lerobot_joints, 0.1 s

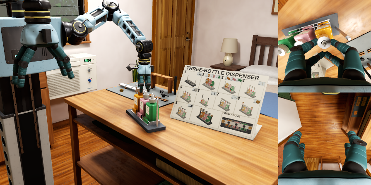R joints 114 21 -101 64 -69 98 132, 555 -125 383, 0 0 -100, 0 100 0, 112, tips 19 -66 131, 19 66 131, -19 66 131, -19 -66 131. L joints 36 122 -68 120 -79 54 147, 261 510 154, 0 0 -100, -84 55 0, 25, tips 18 19 130, 19 -21 131, -19 -5 126, -19 6 126. Torso joints 796. Base. Camera 1196 -376 548, -70 64 -31, 67 74 1
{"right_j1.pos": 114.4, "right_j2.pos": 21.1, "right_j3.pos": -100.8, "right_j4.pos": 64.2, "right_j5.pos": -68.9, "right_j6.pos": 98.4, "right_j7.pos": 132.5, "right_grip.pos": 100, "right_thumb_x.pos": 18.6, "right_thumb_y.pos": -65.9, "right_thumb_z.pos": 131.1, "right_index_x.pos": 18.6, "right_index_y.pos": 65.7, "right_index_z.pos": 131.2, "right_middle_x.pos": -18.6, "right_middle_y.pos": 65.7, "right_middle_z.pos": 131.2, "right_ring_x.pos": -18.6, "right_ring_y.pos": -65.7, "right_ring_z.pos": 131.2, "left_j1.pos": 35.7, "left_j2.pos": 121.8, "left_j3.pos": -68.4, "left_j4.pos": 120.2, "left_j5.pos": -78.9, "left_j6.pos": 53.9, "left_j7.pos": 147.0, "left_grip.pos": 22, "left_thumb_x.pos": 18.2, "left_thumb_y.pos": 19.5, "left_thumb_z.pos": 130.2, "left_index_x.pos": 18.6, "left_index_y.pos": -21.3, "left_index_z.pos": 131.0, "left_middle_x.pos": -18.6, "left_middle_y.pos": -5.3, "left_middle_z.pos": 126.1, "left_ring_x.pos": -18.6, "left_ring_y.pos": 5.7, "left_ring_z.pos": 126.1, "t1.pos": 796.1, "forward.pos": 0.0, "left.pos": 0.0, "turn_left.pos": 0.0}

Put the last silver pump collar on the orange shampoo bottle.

{"right_j1.pos": 114.4, "right_j2.pos": 21.2, "right_j3.pos": -100.8, "right_j4.pos": 64.2, "right_j5.pos": -68.9, "right_j6.pos": 98.4, "right_j7.pos": 132.5, "right_grip.pos": 100, "right_thumb_x.pos": 18.6, "right_thumb_y.pos": -65.8, "right_thumb_z.pos": 131.2, "right_index_x.pos": 18.6, "right_index_y.pos": 65.7, "right_index_z.pos": 131.2, "right_middle_x.pos": -18.6, "right_middle_y.pos": 65.7, "right_middle_z.pos": 131.2, "right_ring_x.pos": -18.6, "right_ring_y.pos": -65.7, "right_ring_z.pos": 131.2, "left_j1.pos": 35.1, "left_j2.pos": 121.0, "left_j3.pos": -69.0, "left_j4.pos": 120.0, "left_j5.pos": -79.8, "left_j6.pos": 52.9, "left_j7.pos": 147.7, "left_grip.pos": 8, "left_thumb_x.pos": 19.2, "left_thumb_y.pos": 1.4, "left_thumb_z.pos": 124.2, "left_index_x.pos": 17.6, "left_index_y.pos": 9.7, "left_index_z.pos": 117.0, "left_middle_x.pos": -18.6, "left_middle_y.pos": 6.7, "left_middle_z.pos": 120.1, "left_ring_x.pos": -18.6, "left_ring_y.pos": -6.3, "left_ring_z.pos": 120.1, "t1.pos": 796.1, "forward.pos": -0.1, "left.pos": 0.0, "turn_left.pos": 0.0}
